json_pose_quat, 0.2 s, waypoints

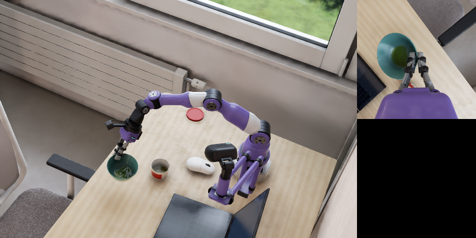R 430 283 860, 19 51 -84, 81 -56 -16, 4. Camera -193 1285 2300, 26 -64 -72, -89 -44 8
{"arm": {"position": [0.430, 0.283, 0.860], "rotation": [0.196, -0.858, -0.427, -0.207], "gripper": 0.004}}

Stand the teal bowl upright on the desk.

{"arm": {"position": [0.437, 0.302, 0.855], "rotation": [0.195, -0.901, -0.324, -0.214], "gripper": 0.000}}
